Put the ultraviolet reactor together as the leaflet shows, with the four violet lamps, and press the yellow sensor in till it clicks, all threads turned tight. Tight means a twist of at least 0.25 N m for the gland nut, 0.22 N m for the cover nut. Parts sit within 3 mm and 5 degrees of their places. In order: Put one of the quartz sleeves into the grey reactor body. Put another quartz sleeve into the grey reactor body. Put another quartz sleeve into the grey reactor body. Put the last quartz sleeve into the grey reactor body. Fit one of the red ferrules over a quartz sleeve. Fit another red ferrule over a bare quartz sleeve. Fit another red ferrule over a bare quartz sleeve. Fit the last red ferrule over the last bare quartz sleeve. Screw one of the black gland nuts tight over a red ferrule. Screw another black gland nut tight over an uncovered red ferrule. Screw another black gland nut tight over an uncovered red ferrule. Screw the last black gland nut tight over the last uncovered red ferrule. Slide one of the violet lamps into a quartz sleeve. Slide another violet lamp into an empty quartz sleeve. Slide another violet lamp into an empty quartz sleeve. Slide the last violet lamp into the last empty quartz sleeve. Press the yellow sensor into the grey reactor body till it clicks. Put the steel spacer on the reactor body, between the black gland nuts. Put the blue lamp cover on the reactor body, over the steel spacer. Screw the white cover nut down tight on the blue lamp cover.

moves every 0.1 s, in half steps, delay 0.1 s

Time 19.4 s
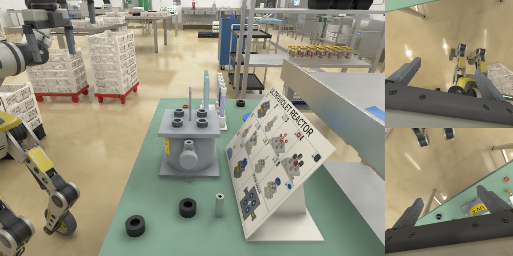C527 R397539441500600500542500591110e339497401 L392522511500600500458500409110e347493560

hold
R500494500 L500494500
R500482500e500482500 L500482500e500482500
R500466500e500464500 L500466500e500464500
R500454500e499456502 L500454500e501456498
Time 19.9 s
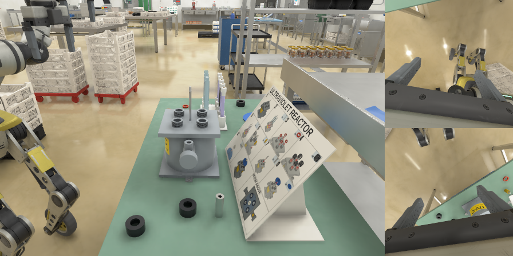C527 R397536441500600500542500591110e339496401 L392519511500600500458500409110e347492560

R500450500e499458502 L500450500e501456498
R500452500e499458502 L500454500e501456498
R500458500e500460500 L500458500e500458500
R500470500e501462496 L500468500e499462504
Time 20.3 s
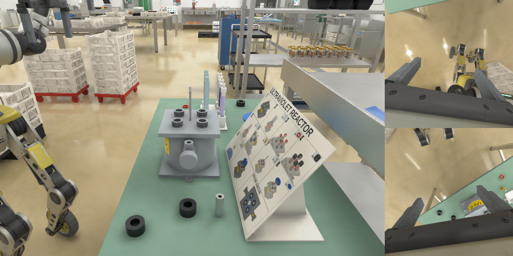C527 R397526441500600500542500591110e339486402 L392509511500600500458500409110e347482560

R500486500e502472494 L500484500e500474506
hold
hold
hold
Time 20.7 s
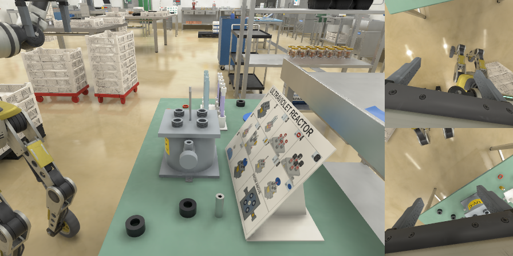C527 R397523441500600500542500591110e339480401 L392505511500600500458500409110e347476561

hold
hold
B503500502
B511500505
B520500510
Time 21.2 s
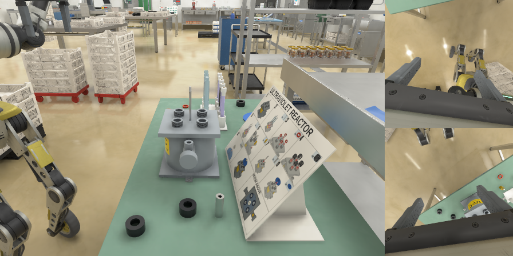C527 R398522441500600500542500591110e340480401 L392505511500600500458500409110e347476560

B529500514
B537501518
B544501522
R502500501 B550501526
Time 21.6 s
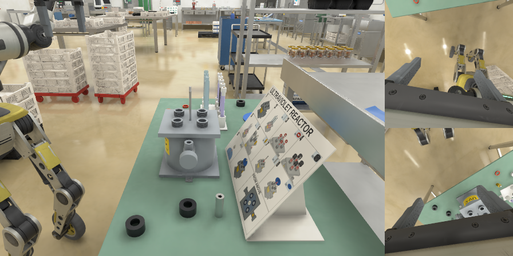C527 R412522441500600500537500593110e353480398 L403505510500600500463500407110e354476558

R502500501 B556501528
B561502530
B565502532
B567502534
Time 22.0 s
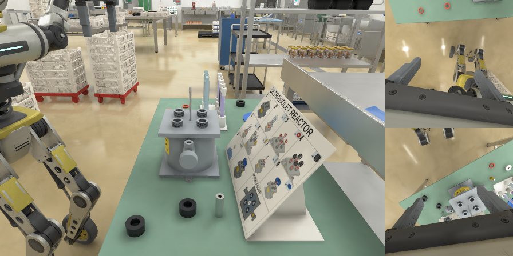C527 R438522441500600500529500596110e382480393 L423505509500600500471500404110e369476553

B568502535
L499500502 B568502534
B567502533
B565502533
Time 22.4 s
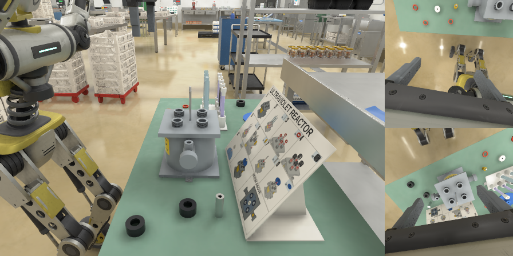C527 R468522445500600500518500598110e417480391 L446505511500600500482500402110e388476548

B562502531
B557502529
B551502526
B545501523
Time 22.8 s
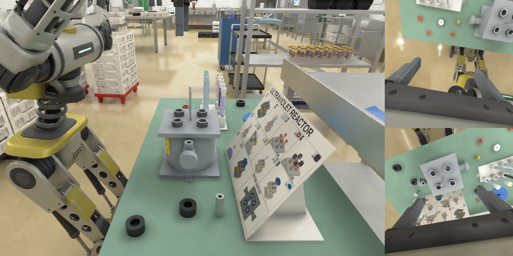C527 R495522451500600500509500600110e450480392 L467505514500600500491500400110e405476546

B538500519
B530500515
L499500498 B522500511
B514500507
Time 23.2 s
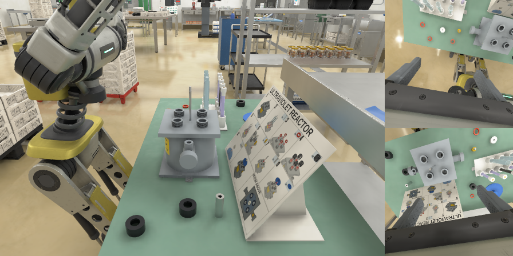C527 R510522455500600500504500600110e470480395 L479505517500600500496500400110e417476546

hold
hold
hold
hold
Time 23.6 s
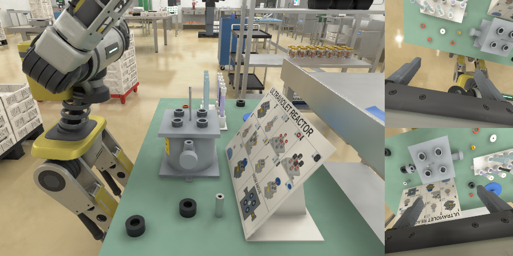C527 R512522456500600500503500600110e475480396 L480505517500600500497500400110e419476545

L502500501
R501500498
hold
R500500500
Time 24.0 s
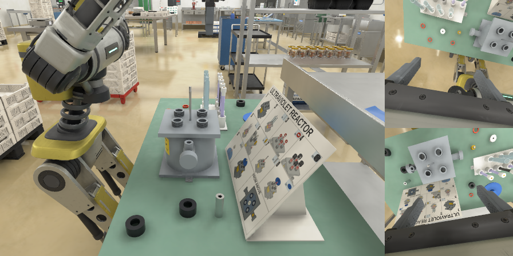C527 R512522456500600500503500600110e474480395 L480505517500600500497500400110e419476545

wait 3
L499500502
L498500508498498499500
L495502515496494499500
L495504524495492496500e484514512
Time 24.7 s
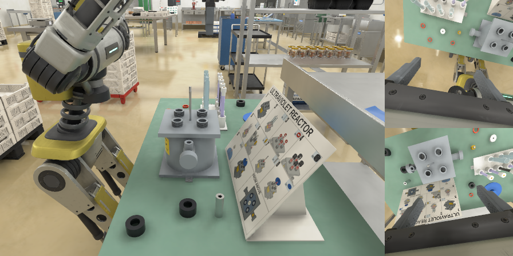C527 R512522456500600500503500600110e475480395 L480505518500600499499499400110e419477546

L493506529493490496500e477518514
L490508535491488495500e477524520
L488512540488488497500e476530526
L489516545487488496500e475536528
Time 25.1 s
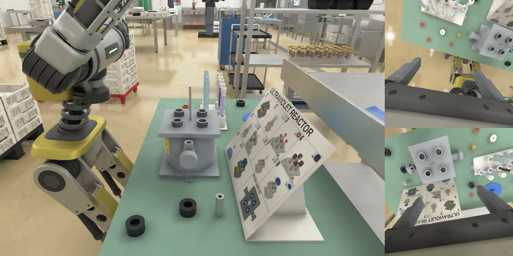C527 R512522456500600500503500600110e475480395 L478507525504600493507493400110e414481550

L489522545485486495500e474542530
L489528545483486495500e474548532
L489534543482488497500e478554533
L492540539482488499500e484558533
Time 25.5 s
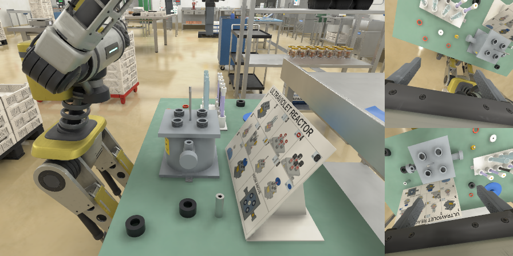C527 R512522456500600500503500600110e475480395 L475512535509598481516479403110e408491556

L496544534479490500500
L500550527479494500500
L506556521481498501500e505568531
L514556510480500503500e516574532
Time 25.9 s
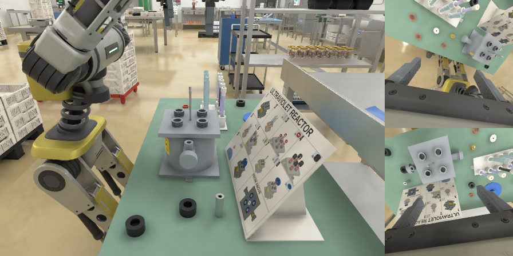C527 R512522456500600500503500600110e475480395 L475523542511593466522464409110e406504564

L519556499480504503500e525572528
L524556488484508504500e535562523
L527554479488510505500e542558519
L532548470490512505500e552550515
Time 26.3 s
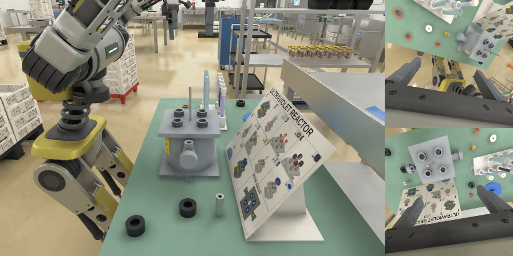C527 R512522456500600500503500600110e475480395 L479535541507588453519452414110e411520570

L534542464493516504500e557544513
L535538460497518503500e562534510
L535532458503516503500e561522506
L537526459510514503500
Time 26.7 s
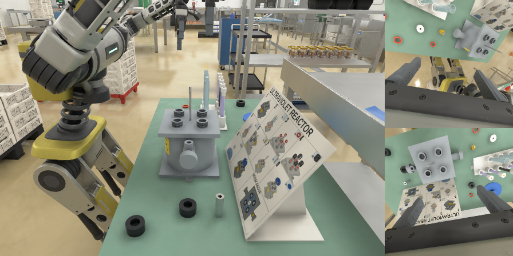C527 R512522456500600500503500600110e474480395 L487544533498586449510449414110e423530573

L538522463514512502500
Re502500501 L536516469516510501500e558494494
L533512472519508499500e549482490
L535506473524508497500e552474488
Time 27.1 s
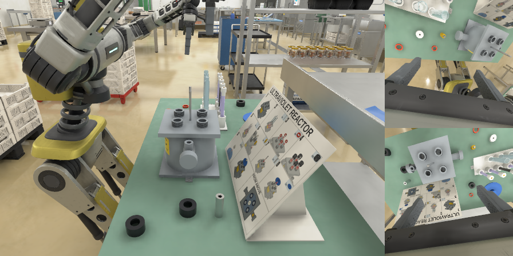C527 R512522456500600500503500600110e475480395 L495549526493590458504458409110e437531572

L532504476524506497500e546470486
L528502483524504497500e539472487
L524498488523502494500e533474487
L521496492523502494500e527472487
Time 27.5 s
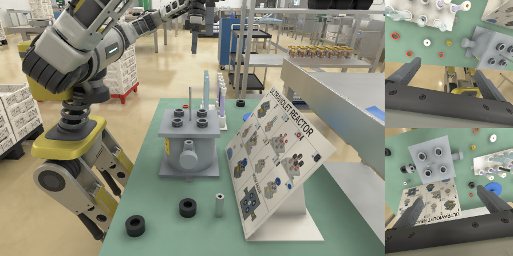C527 R512522456500600500503500600110e475480395 L502549521494597476499476403110e447525569

L518494495521502494500e520468487
L515492498518500495500e516470488
L513492500516500496500e514472488
L510492501514500496500e509476490
